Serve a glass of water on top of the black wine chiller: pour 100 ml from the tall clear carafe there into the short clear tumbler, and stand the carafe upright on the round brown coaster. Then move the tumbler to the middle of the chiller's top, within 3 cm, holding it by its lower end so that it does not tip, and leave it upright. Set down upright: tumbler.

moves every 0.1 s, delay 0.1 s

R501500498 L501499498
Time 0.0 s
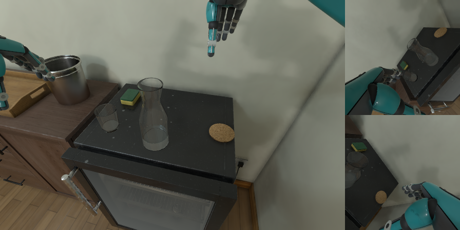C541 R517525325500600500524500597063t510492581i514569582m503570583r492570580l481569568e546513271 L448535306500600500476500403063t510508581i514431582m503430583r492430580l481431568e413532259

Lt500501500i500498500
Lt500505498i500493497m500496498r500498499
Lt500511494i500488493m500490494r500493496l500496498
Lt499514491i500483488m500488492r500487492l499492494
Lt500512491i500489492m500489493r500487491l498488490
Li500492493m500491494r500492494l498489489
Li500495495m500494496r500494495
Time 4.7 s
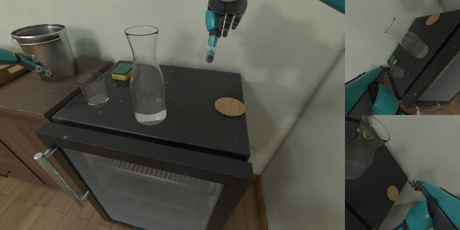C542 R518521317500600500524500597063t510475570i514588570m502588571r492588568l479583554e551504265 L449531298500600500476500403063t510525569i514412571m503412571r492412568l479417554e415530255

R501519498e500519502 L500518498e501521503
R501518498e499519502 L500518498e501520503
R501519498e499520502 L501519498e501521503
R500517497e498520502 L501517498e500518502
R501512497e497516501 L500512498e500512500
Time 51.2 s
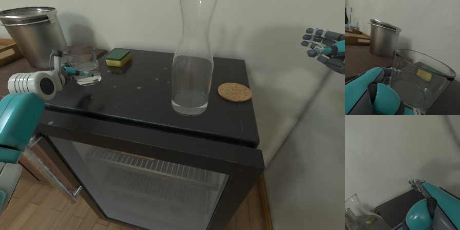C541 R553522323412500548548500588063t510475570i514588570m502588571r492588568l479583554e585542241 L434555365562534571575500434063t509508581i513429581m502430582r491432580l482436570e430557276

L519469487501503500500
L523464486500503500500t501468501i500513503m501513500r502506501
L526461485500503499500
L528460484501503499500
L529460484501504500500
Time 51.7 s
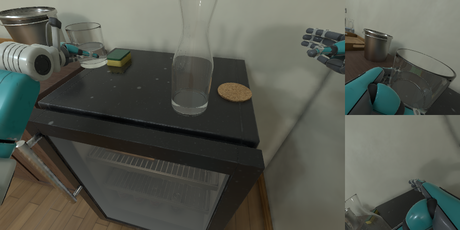C541 R553522323412500548548500588063t510475570i514588570m502588571r492588568l479583554e585542241 L445538359565533568572499431063t508508581i513429581m502430582r491432580l482436570e429555276

L529461483500504500500e507484512
L529462483500504500500
L529463483500504500500
L531464483500504500500
L532465482500504500500
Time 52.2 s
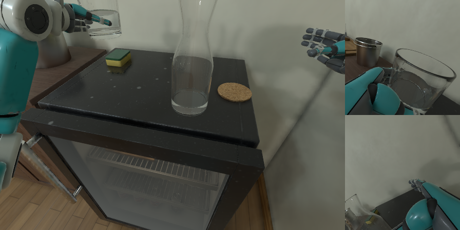C541 R553522323412500548548500588063t510475570i514588570m502588571r492588568l479583554e585542241 L459520352570533564568499426063t508508581i513429581m502430582r492431580l482436570e433547282

L533466482500504500500
L533467482500504499500t503468501i500512503r501507501
L535469482499505497500
L536471482497505495500
L537474481494505493500
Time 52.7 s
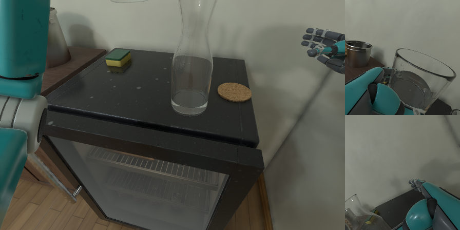C541 R553522323412499548548500588063t510475570i514588570m502588571r492588568l479583554e585542241 L478502343575533558562497421063t509508581i513428581m502430582r491432580l482436570e444536289

L538477481493505492500
L539481482491505490500
L539485482490506489500
L538490483489505489500e527485498
L537496484489504489500e520490497
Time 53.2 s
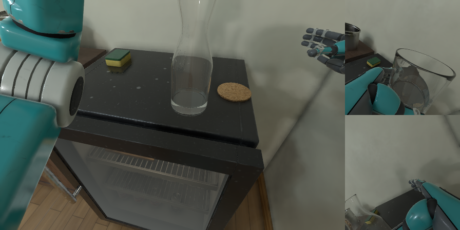C541 R553522323412499548548500588063t510475570i514588570m502588571r492588568l479583554e584542241 L502490333586527544550473418063t509507581i513428581m502430582r491432580l482436570e460525291

L533503487489504489500e514494498
L529508490489503489500e510498499
L523512492490501490500t502469501i500511503m501515500r501508502e506503500
L519515494492500491500e503507501
L514515495493500493500e500506501
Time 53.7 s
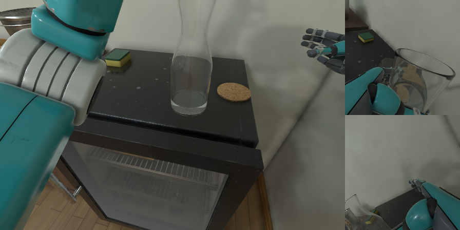C541 R553522323412499548548500588063t510475570i514588570m502588571r492588568l479583554e584542241 L519494327592517536539449424063t509507581i513428581m502430582r491431580l482436570e467522290

L510513497494500495500e498506501
L505509498496500497500
L502506498498501498500t501469502r501507501
hold
hold
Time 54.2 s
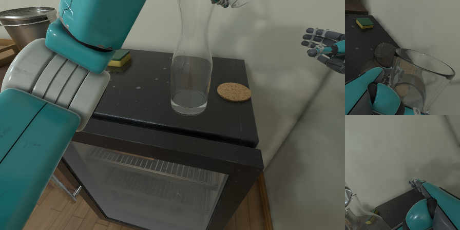C541 R555524323412499548548500588063t510475570i514588570m502588571r492588568l479583554e586544241 L525501326593513534535440428063t509507581i513428581m502430582r491431580l482436570e469527290

Lt500470502
hold
hold
hold
L498499499
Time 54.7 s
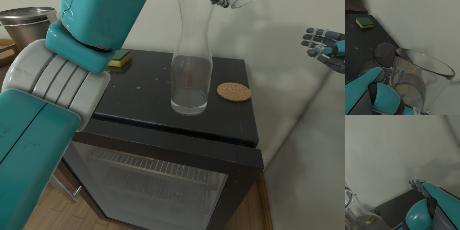C541 R555524323412499548548500588063t510475570i514588570m502588571r492588568l479583554e586544241 L525501326593513534535440428063t509507581i513428580m502430582r491431580l482436570e469527290

L497500499
hold
hold
hold
Lt499470502m501516501r502508502
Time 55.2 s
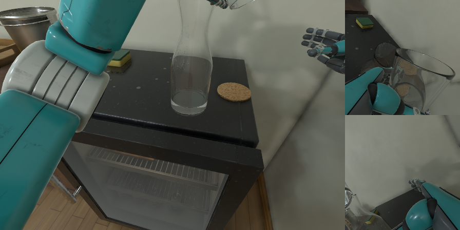C541 R555524323412499548548500588063t510475570i514588570m502588571r492588568l479583554e586544241 L525502326593513534535440428063t509507581i513428580m502430582r491431580l482436570e468527290

hold
hold
hold
hold
Lt502471502i500510503r501508502
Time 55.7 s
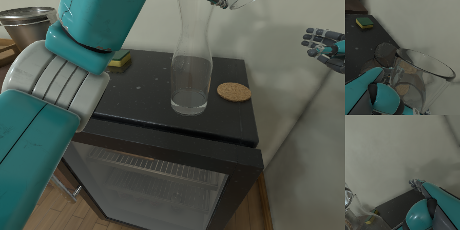C541 R555524323412499548548500588063t510475570i514588570m502588571r492588568l479583554e586544241 L525502326593513534535440428063t507507581i513428580m502429583r492431580l482436570e468527290

hold
hold
hold
hold
hold
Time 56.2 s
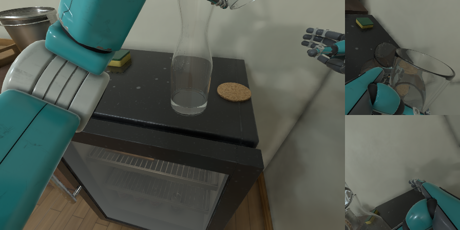C541 R555524323412499548548500588063t510475570i514588570m502588571r492588568l479583554e586544241 L525502326593513534535440428063t508507581i513427580m502429583r492431581l482436570e468527290

hold
hold
hold
hold
hold
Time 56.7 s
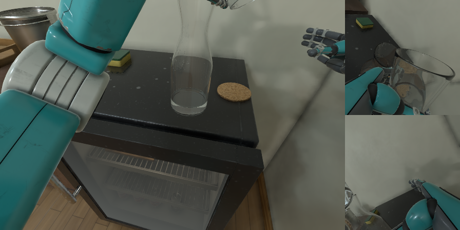C541 R555524323412499548548500588063t510475570i514588570m502588571r492588568l479583554e586544241 L525502326593513534535440428063t508507581i513427580m502429583r492431581l482436570e468527290

L498500497498500498500
L498501496495500496500
L498502496493500495500
L498501496492500493500
L498500498491500491500t502472501m500517500
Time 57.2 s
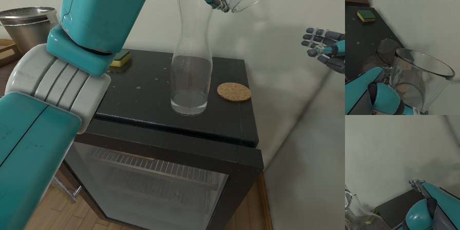C541 R555524323412499548548500588063t510475570i514588570m502588571r492588568l479583554e586544241 L525502325594511533531432433063t508507582i513427580m502429583r492431581l482436570e468528291

L497499499490500490500
L497498499489500490500
L498497499489500490500
L499497499492500492500
L499497499495500495500
